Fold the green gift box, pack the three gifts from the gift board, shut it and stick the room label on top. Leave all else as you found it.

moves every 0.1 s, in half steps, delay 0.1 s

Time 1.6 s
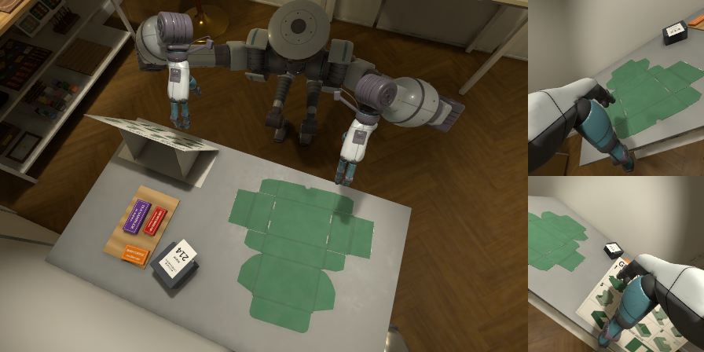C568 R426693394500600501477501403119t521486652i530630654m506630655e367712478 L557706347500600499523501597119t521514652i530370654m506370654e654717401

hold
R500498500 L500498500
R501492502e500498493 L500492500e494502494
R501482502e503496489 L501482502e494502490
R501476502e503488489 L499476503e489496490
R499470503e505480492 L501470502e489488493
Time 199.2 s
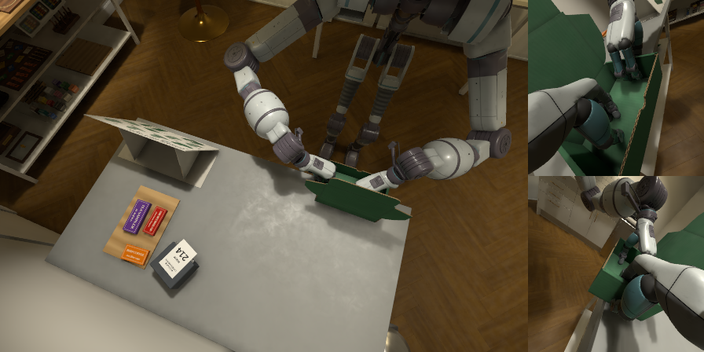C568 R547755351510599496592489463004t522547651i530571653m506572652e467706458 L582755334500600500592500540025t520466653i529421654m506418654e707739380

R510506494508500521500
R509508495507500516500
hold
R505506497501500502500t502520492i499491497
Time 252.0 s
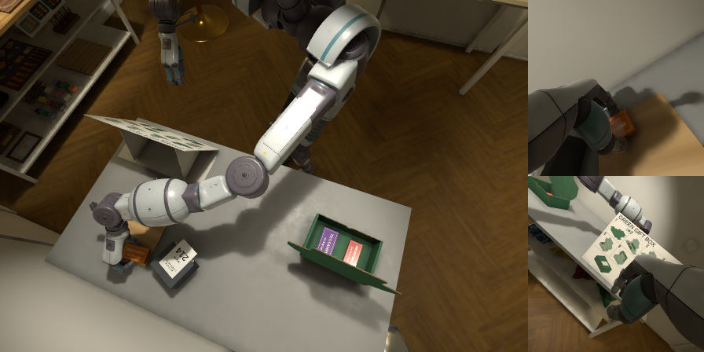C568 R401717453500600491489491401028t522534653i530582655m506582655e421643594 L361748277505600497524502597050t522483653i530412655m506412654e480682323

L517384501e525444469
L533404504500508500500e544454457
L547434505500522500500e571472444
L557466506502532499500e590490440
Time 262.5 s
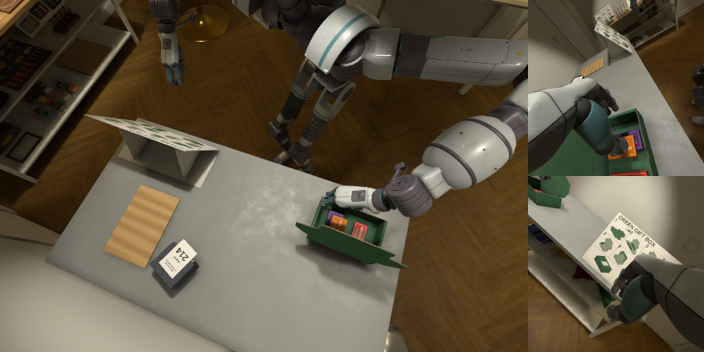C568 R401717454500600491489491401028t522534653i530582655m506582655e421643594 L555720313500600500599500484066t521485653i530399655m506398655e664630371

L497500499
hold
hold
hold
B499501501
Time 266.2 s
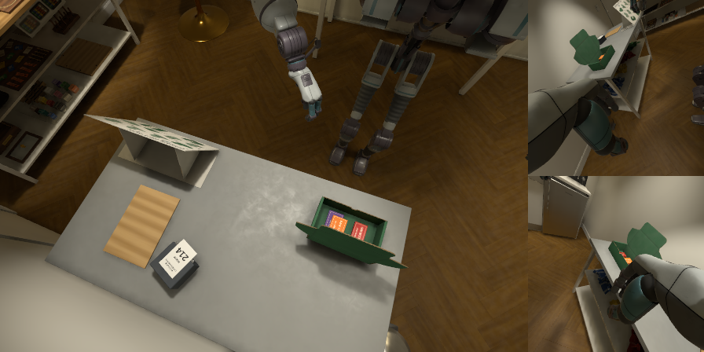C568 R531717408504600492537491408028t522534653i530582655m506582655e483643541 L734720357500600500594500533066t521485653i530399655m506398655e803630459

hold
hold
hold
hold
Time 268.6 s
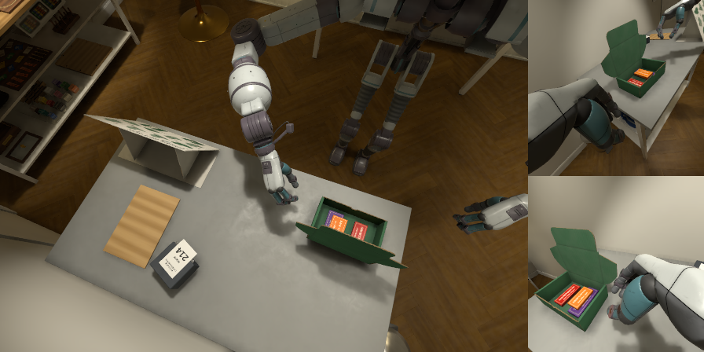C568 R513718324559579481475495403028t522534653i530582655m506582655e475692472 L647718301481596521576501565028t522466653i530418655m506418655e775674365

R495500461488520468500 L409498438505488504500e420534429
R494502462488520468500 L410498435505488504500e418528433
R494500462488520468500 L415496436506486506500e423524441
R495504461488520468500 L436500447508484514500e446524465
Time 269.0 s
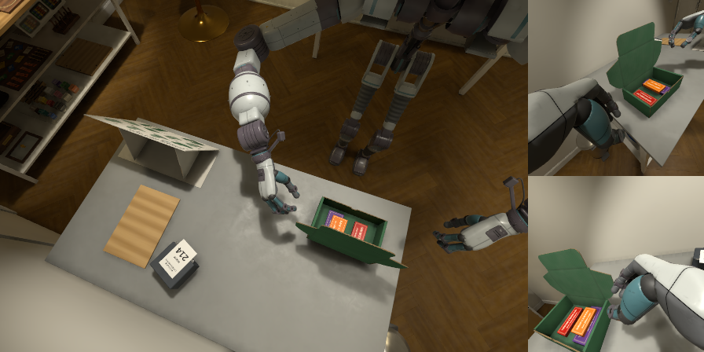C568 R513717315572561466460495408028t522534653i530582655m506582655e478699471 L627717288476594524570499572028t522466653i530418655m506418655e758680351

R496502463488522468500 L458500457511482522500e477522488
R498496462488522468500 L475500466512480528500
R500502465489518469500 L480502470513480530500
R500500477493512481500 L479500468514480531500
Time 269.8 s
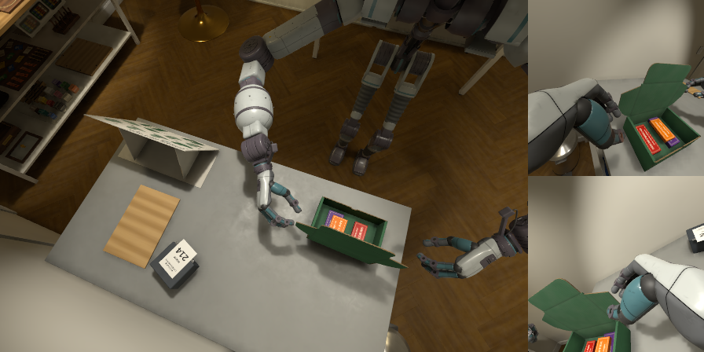C568 R512716305577537449445500416028t522534653i530582655m506582655e482707468 L613716273435570530546505589028t522466653i530418655m506418655e752691350

L477502469515480529500
L476502468515480529500e489522502
L475502470516480530500e488526503
L474502471516480530500
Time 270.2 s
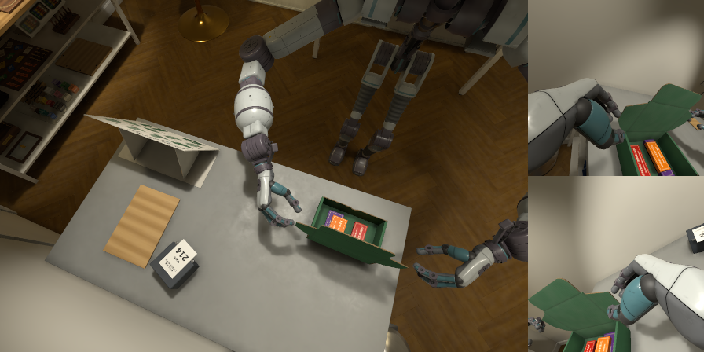C568 R512716305577538449445500416028t522534653i530582655m506582655e482707468 L607715267418551526532503595028t522466653i530418655m506418655e749697351

L476504475515480529500
L485500483509486518500
hold
hold
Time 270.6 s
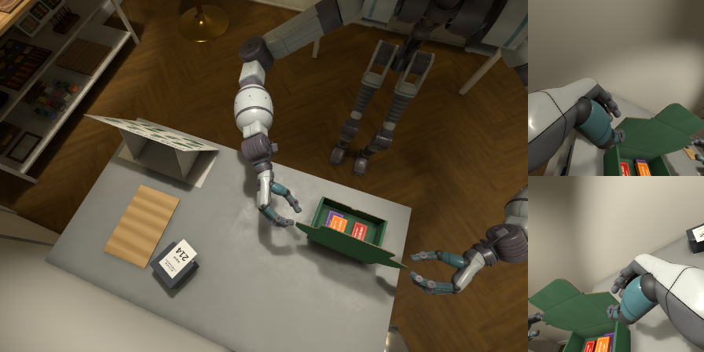C568 R512716305577538449445500416028t522534653i530582655m506582655e482707468 L603715263410537522523500597028t522466653i530418655m506418655e747701351

R500500500
hold
hold
R513506490 L479508503
R524510481 L459516506
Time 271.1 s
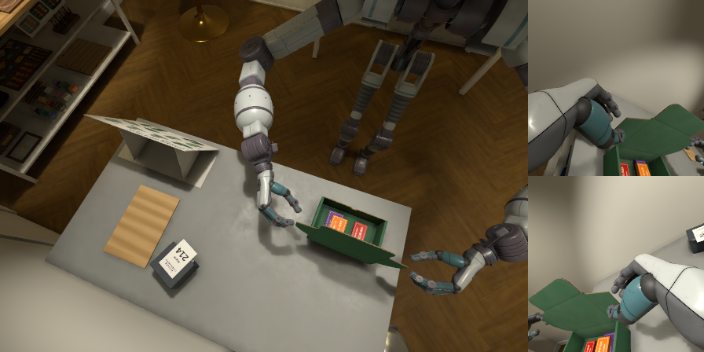C568 R512716304577538449445500417028t522534653i530582655m506582655e482707468 L603715263410538521523500597028t522466653i530418655m506418655e746702351

R530514475 L449522507
R529514474i499500500 L454520504t500499500i500502500m500502500
R530514475e507504477 L472514503500500500500t500496500i500506500m500506500
R527512479500502500500 L489504502t500496500
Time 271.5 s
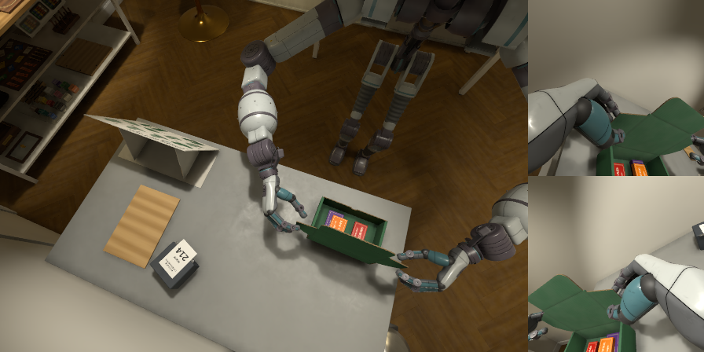C568 R518719299577537449445500416028t522534653i530582655m506582655e484709462 L593719264410538522523500597026t522466653i530419655m506419655e740704348

R519506489 Lt500496500i500506500m500506500
R507502496 Lt500496500i500506500m500506500
Lt499496500i500506500m500506500
Rt500502500i500497500m500497500 Lt499496500i500506499m500506499
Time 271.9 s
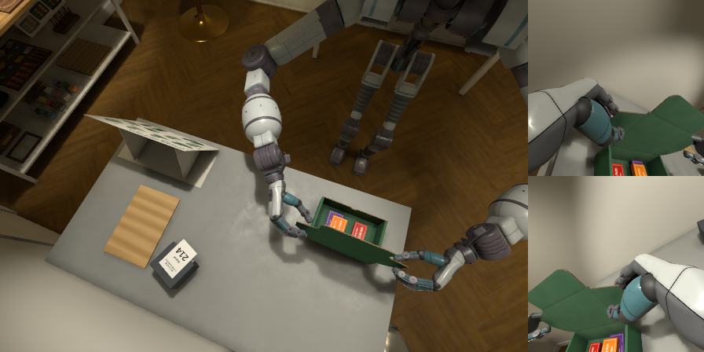C568 R521720297577538448444500417028t522534653i529582655m506582655e485709461 L593719265410537522523500597013t522460653i530427655m506428655e740704348

R500500500t500505500i500494500m500494500 L500500500t500496500i500506499m500506499
Rt500505500i500494500m500494500 Lt500496500i500505500m500501500
Rt500505500i500493500m500494500 Lt500496500i500504500
Rt500505500i500493500m500494500 Lt500495500
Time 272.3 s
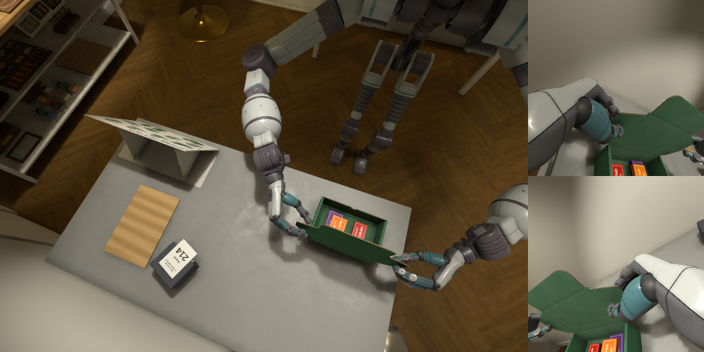C568 R521720297577538448444500417017t522539653i529576655m506576655e485709461 L593719265410538522523500597002t521456653i530434655m506432655e740704348

Rt500505500i500493500m500494500 Lt500499500i500501500m500501500
Rt500505500i500493500m500494500 Lt501492497i499506497m500504498
Rt500505500i500493499m500499499 Lt502484494i499512495m501507497
Rt499505500 Lt503478491i499515493m501508496
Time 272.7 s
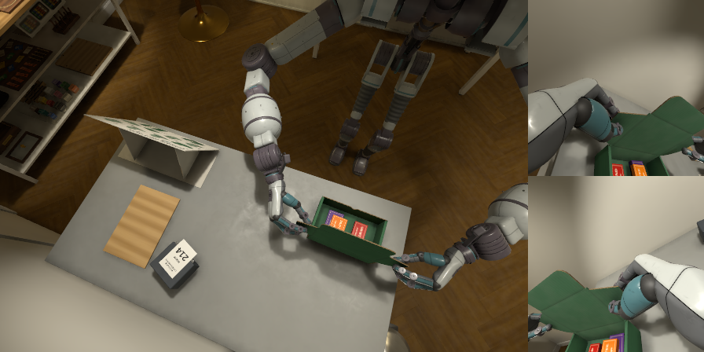C568 R521720297577538448444500417003t522545653i529568655m506569655e485709461 L593719265410538522523500597000t521454653i530435654m506433654e740704348

Rt499505500i500498500 Li499514494
Rt500508497i500493498m500496499 Li499515494
Rt502515494i500487495m500493498
Rt503522491i499482492m500491497
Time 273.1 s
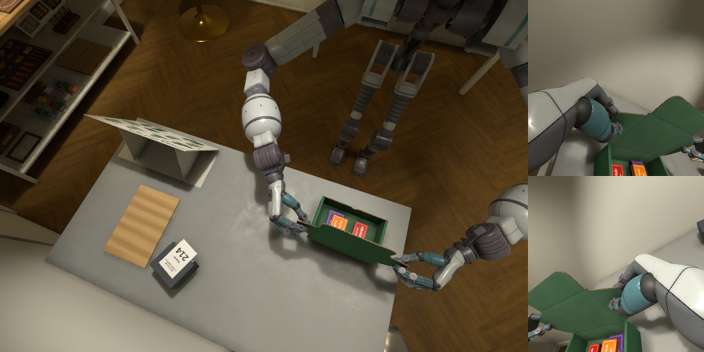C568 R521720297577538448444500417000t522547653i530566655m506569654e485709461 L593719265410538522523500597000t521453652i530436654m506433654e740704348

hold
Rt503523491
hold
hold
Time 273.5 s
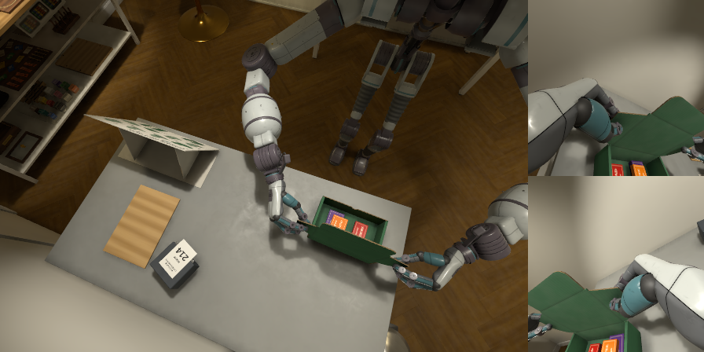C568 R521720297577538448444500417000t521548653i528565655m506567654e485709461 L593719265410538522523500597000t521453652i530436654m506433654e740704348

hold
R503502510500508500500 L505502509500492500500
R510502520498516501500 L508502521498484501500
R513502525498520501500 L508500530497480502500
R514502524497524499500 L505500532498478501500
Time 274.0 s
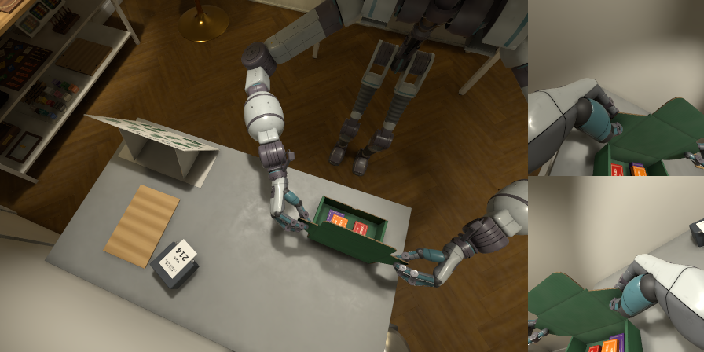C568 R523720300572538441437498422000t521548653i528565655m506567654e485712465 L594719268408537513514501599000t521453652i530436654m506433654e743707352

R517504520499528498500 L501502530500474500500
R521504520499530498500 L497502530500470500500e478598553
R527504519499534498500 L491502536498466501500e455616562
R535504516499538498500 L484502540499462503500e433624568
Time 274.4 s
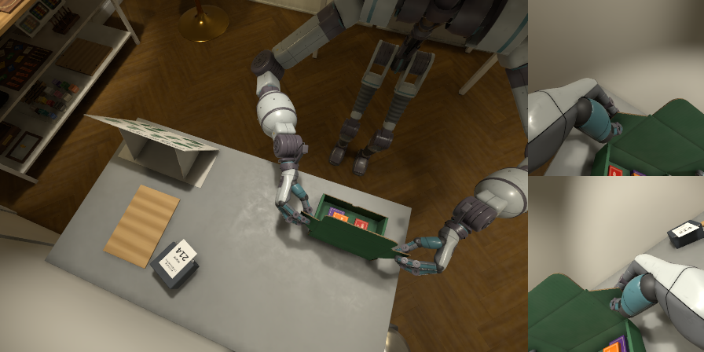C568 R525720304557537427422498438000t521549653i528565655m506568654e496731470 L595719273408538493493502600000t521452652i530436654m506433654e740726363

R542504512499540498500 L476502542501460502500e415618565
R545504506499540498500 L469502542501460502500e403602556
R547504500499540498500 L464502538501462502500
R546504496499540498500e616574449 L461502532500462500500
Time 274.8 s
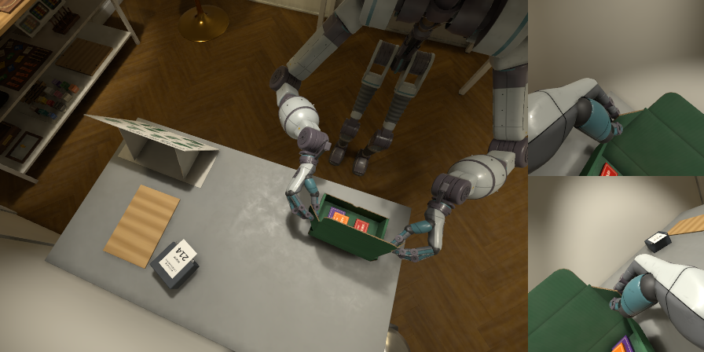C568 R531720306534537413407498463000t522548653i528567655m506566653e517750465 L592719279413536466464501593000t522453653i530434655m506436653e723747375

R548504490499540498500e614560441 L456502528500462500500
R549504485499538498500e613548435 L453502526500462500500
R549506478501538497500e611538429 L449504524500464500500
R547506477501532497500 L448504519500470500500
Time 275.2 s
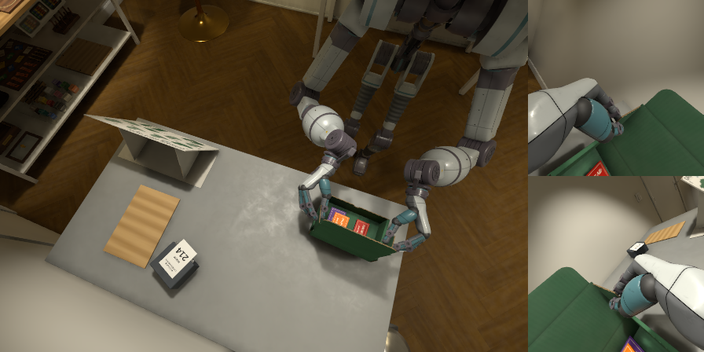C568 R536720305506536407400499493000t523549653i527569656m506567654e540761454 L588719282427536441438501578000t524454653i530432655m506434653e699758382

R538506477 L457504514500486500500
R526506482500500500500
L476504507503508501500
R521506488501492497500
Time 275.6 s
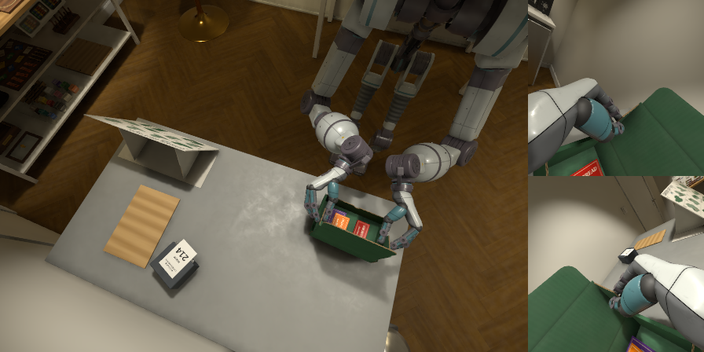C568 R537720304496536407400498503000t524551652i527572656m505569655e547762448 L586719283434536434429502571002t525453653i530429656m506432654e690760384

hold
hold
R524516502489492504500 L485516521490510506500
R530526515477492509500 L490526534478510511500e542520543
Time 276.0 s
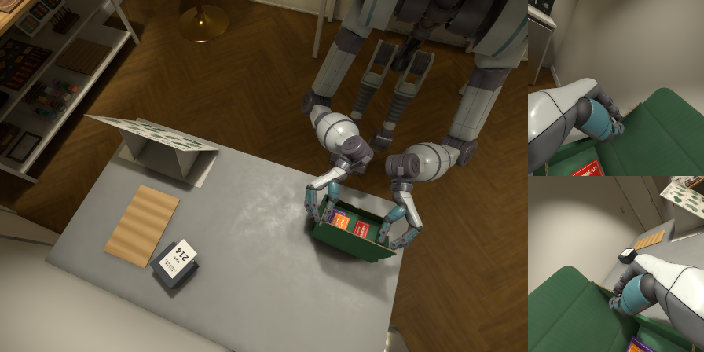C568 R538720304495533406400497504000t524551652i527572656m505569655e548763450 L586719283434533432429503571002t525453653i530429656m506432654e691761386

R533532524474490511500 L494534541475512513500
R533536520474490511500 L492538537475512513500
R530542515474492511500e514520562 L489544532475510513500
R528546511474492511500 L489548528474510511500e532518546
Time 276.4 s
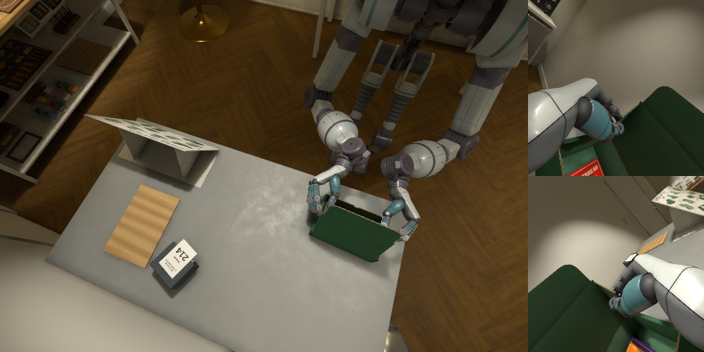C568 R541724311493513401401488505000t523551652i528572656m505570655e552768464 L589724290432512428429510569002t525453652i530428656m506432655e699766398

R527548510476492510500 L487552524476510510500e528514539
R525548506480490510500 L486552520479510508500
R521538497490490506500 L482540513489510504500
R516524488498492501500
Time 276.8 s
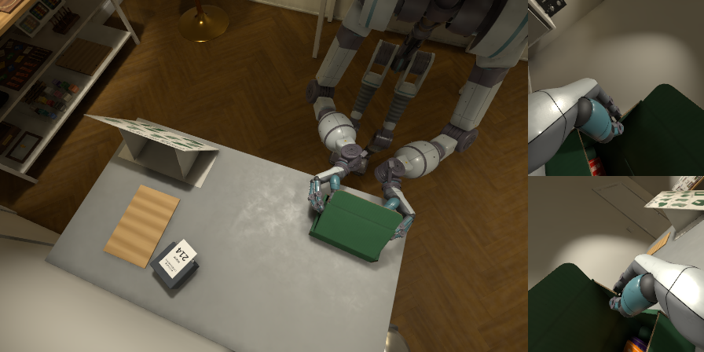C568 R543730315494496400402481507000t522551652i528573657m505570656e555771473 L590730294431495428428517567003t524453652i531428657m506432655e702769406

hold
L478512502504510495500
L479512503
R513514487t501518493m501490495 Lt500484494i498518494m500507497
R506522494503492501500t501516494i501477492 Lt500495498i499506498m500502499
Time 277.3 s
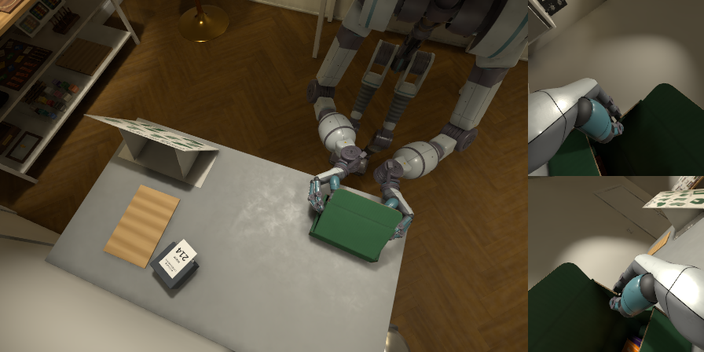C568 R543730315493495400402481508000t522551652i528573657m505570656e556771472 L590731294431494428428517567003t524453652i531427657m506431655e702769406

R499532503499492503500t501515494 L481512504t500501500i500501500m500500499
R499542505496492505500i500479492m501491496 L499506514i501501500m500500499
R500544504493494504500t500515494i499481493m500493497 L521498527i500503499m500499500
R504538502t499515495m500495498 L537494534t500499500i500502499m500498501e552496518
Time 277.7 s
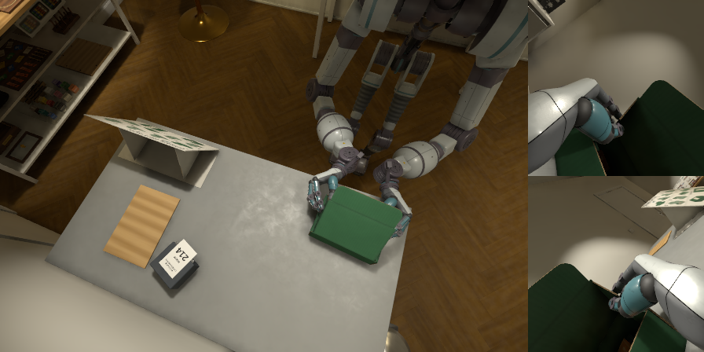C568 R542734316495490401402479507000t525549652i529571656m506567654e555771476 L590732296429496429430516569008t523456653i531423658m506431654e706769408

Rt498515495i500482494 L541494529501504497500e559492514
Ri500483494 L545486506506512490500t500504500i500497499m500495500e579476488
L548480483509522480500t499509500i500492498m500491500e604454456
R501508497503498501500 L554472470511526475500t499511500i499491499m500489500e622432432
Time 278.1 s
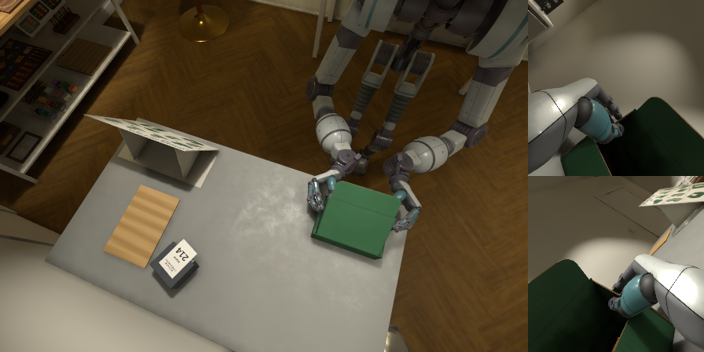C568 R543737316497488401402479506000t524548653i530569656m506566654e555771477 L599730300425501434435518574016t522461654i531423656m506427655e721765406

Rt497516494i499486495m500499500 L560472469512526474500t500508499i499492499m500489500e630412420
L560468469512526474500t500504498i499493499m500490499e632394417
L558462468512526474500t499499497i500492499m500490499e625376414
L540456469514526473500t499501499m500493500
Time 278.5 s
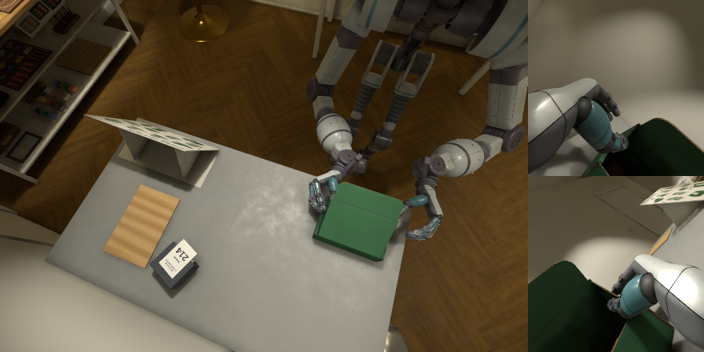C568 R543737316497489401402479506000t525547653i530567656m506565654e555771477 L610724294417520449453522585045t522478653i530412655m506413654e746745389

Ri499489496 L524448470514526473500t499499500
L508440470514526473500t500497501
L493436472512526474500t500497501
Rt496518494m500501500 L485434474512526474500e515394424
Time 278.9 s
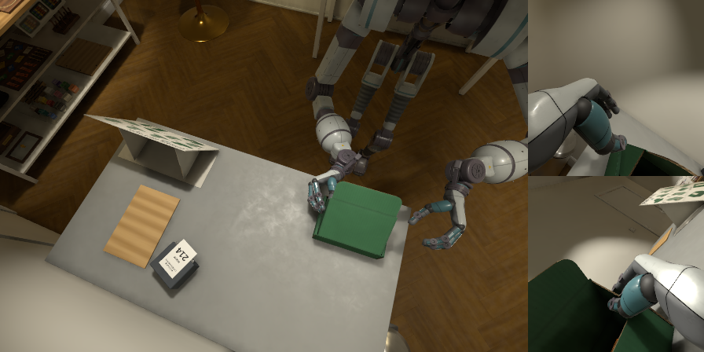C568 R543737316497489401402479505000t525547653i530567656m506565654e555771477 L614714289414539466472520594050t521478653i530407654m506408654e758720372

L478434476514526473500t500499500e493420434
L473436479514526473500e478438439
L465438484512528474500
L453452495512526474500
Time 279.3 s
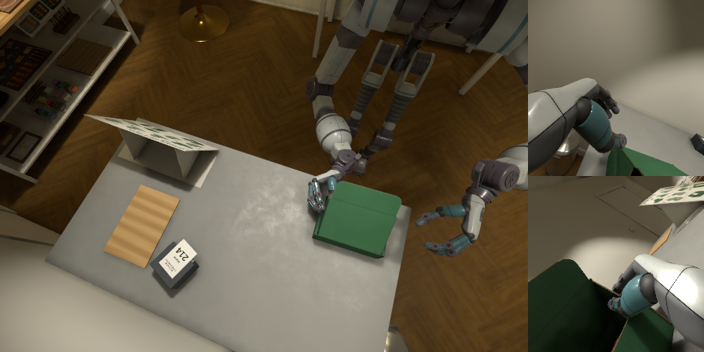C568 R543737316497489401402479505000t525548653i530568656m506566654e555771477 L609701285419557486493515599049t521477653i530407654m506407655e754705359

L442464504512526474500
L433486517512526474500
L432498522511526475500
L430508528511526475500
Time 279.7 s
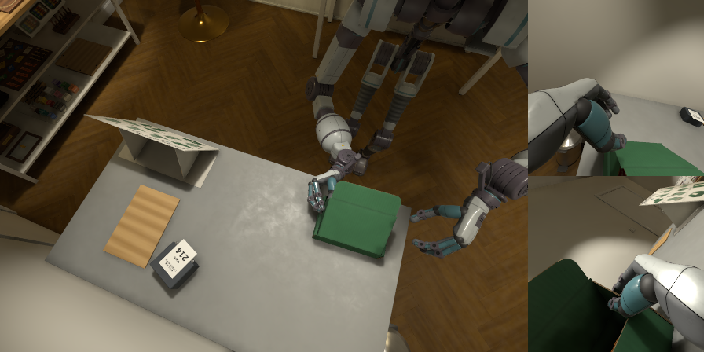C568 R543737316497489401402479505000t525548653i530568656m506566654e555771477 L597696288430571506514505599049t521477653i530407654m506407655e741698346

Rt495517493 L433510528511524475500
L431512529512524474500e420474455
L431512529513524476500e416472457
L430512528512524477500
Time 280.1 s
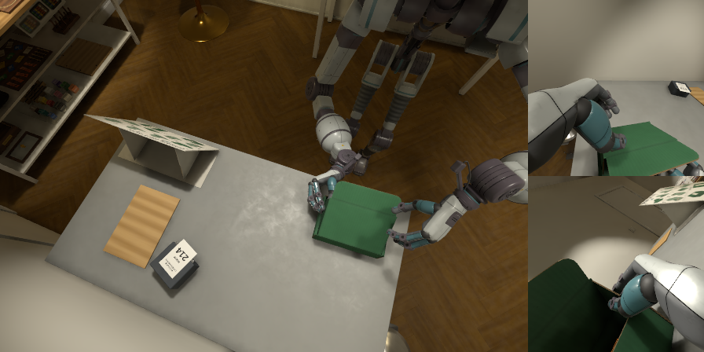C568 R543737316497489401402479505000t524548653i530568656m506566654e555771477 L584699296447581524532493595049t521477653i530407654m506407655e724693337

L430516530510522478500
L420520534505514485500
L419524536
L445516526
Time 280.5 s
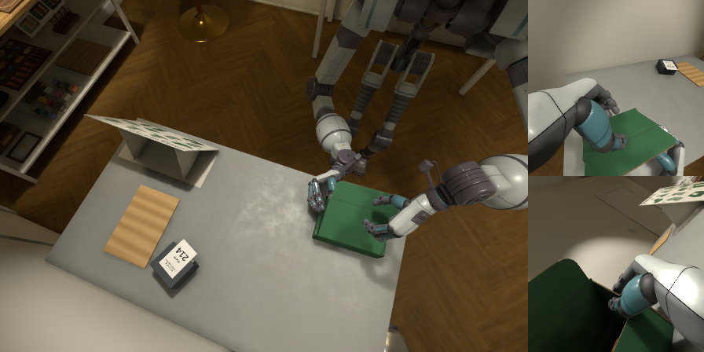C568 R543737316497489401402479505000t524548653i530568656m506566654e555771477 L568703303461585535542483589049t521477653i530407654m506407655e706692332

L480506510500500500500
hold
hold
L501500497
